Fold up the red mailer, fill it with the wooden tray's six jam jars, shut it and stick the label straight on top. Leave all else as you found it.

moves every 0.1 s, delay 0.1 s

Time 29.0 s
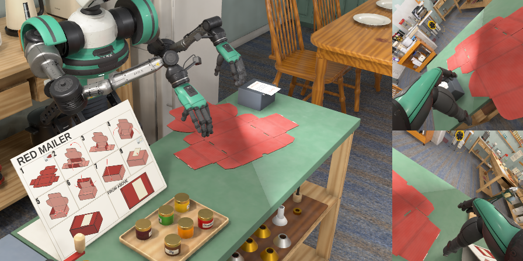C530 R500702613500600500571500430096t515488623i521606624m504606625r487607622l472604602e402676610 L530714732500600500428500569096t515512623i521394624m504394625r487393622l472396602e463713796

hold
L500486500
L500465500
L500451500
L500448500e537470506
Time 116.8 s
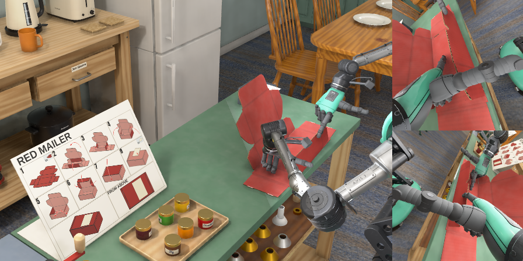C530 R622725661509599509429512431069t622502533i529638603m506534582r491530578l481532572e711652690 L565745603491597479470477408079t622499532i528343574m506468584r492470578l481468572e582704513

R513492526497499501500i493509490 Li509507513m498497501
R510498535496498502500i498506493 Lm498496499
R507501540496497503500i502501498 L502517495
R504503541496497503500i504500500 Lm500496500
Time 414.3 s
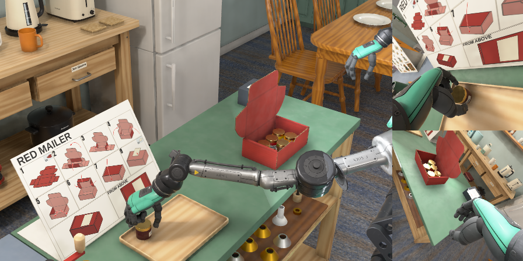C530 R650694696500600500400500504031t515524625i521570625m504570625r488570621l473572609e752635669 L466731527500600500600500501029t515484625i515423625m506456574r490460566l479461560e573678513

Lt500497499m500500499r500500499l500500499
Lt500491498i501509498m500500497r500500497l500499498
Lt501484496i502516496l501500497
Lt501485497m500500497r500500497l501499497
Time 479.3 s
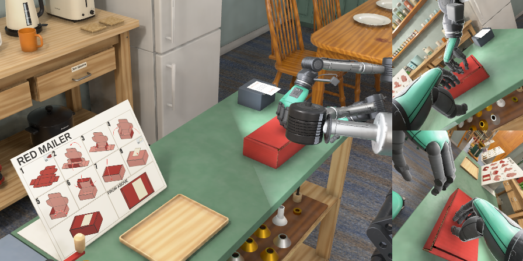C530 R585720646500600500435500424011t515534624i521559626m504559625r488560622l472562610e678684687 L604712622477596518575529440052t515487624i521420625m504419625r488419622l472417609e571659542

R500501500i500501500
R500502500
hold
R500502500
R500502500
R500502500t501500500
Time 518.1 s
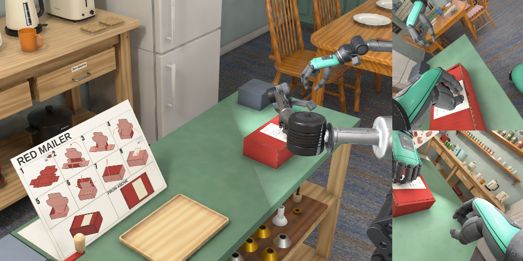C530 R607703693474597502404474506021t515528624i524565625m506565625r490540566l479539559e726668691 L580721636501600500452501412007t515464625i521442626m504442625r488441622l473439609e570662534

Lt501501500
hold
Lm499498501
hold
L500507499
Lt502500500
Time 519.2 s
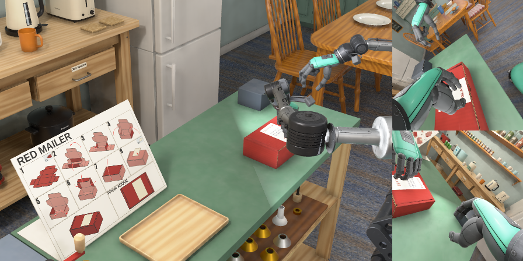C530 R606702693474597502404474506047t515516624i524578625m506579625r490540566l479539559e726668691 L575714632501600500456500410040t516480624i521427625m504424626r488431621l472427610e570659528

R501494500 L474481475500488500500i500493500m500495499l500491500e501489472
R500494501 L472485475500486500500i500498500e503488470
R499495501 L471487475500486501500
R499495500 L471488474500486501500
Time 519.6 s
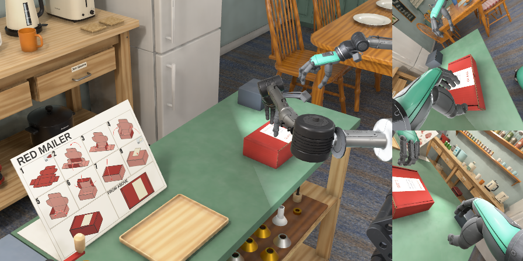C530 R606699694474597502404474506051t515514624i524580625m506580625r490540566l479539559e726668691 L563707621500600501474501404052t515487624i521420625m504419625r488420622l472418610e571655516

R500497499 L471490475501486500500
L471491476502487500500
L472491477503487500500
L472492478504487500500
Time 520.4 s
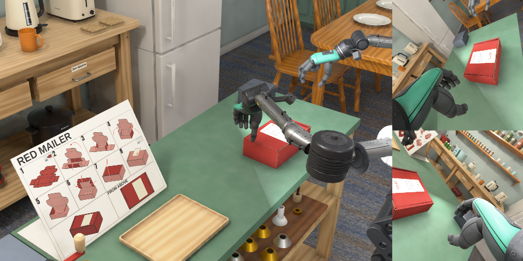C530 R606699693474597502404474506051t515514624i524580625m506580625r490540566l479539559e726668691 L541700602499600509510509401053t515487624i521420625m504419625r488420622l472418610e577655497

L500500500
hold
hold
hold
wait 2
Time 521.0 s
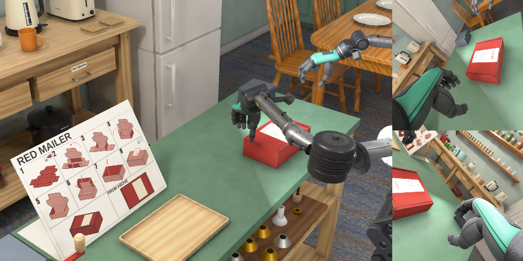C530 R606699693474597502404474506051t515514624i524580625m506580625r490540566l479539559e726668691 L541700602499600509510509401053t515487624i521420625m504419625r488420622l472418610e577655497

L501500500
hold
R501499500
hold
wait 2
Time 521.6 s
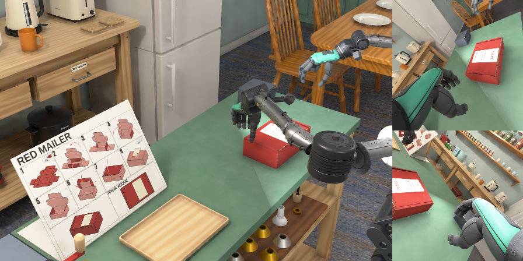C530 R607698693474597502404474506051t515514624i524580625m506580625r490540566l479539559e726668691 L541700602499600509510509401053t515487624i521420625m504419625r488420622l472418610e577655497

hold
hold
hold
hold
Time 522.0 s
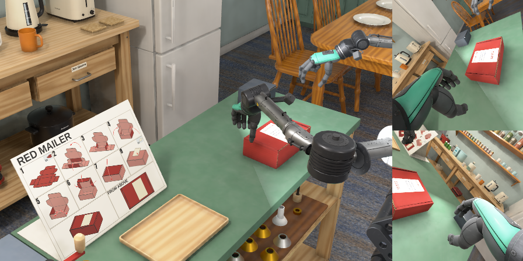C530 R607699693474597502404474506051t515514624i524580625m506580625r490540566l479539559e726668691 L541700602499600509510509401053t515487624i521420625m504419625r488420622l472418610e577655497

hold
hold
hold
hold
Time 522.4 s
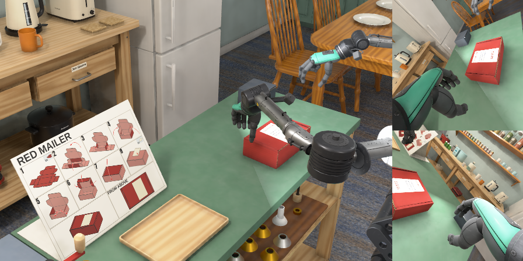C530 R607699693474597502404474506051t515514624i524580625m506580625r490540566l479539559e726668691 L541700602499600509510509401053t515487624i521420625m504419625r488420622l472418610e577655497

done
